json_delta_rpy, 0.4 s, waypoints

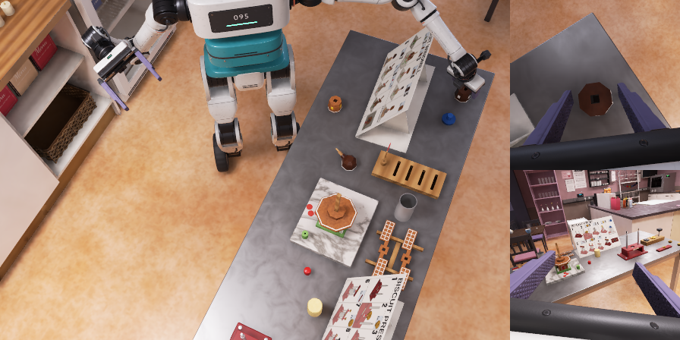R 350 -340 395, 82 56 -16, 51 -82 -27, 128. L 263 804 46, -24 34 -91, 83 56 -1, 74. Base. Camera 1384 2 1725, -47 -1 -88, 11 99 -7

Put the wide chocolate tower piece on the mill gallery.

{"right": {"position": {"x": 0.3, "y": 0.4, "z": -0.2}}, "left": {"position": {"x": -0.3, "y": 0.6, "z": -2.2}, "rotation": {"roll": 0.0, "pitch": -0.1, "yaw": 0.0}, "grip": 0.53}, "base": {"forward": 0.4, "left": -0.2, "turn_left": 0.0}}
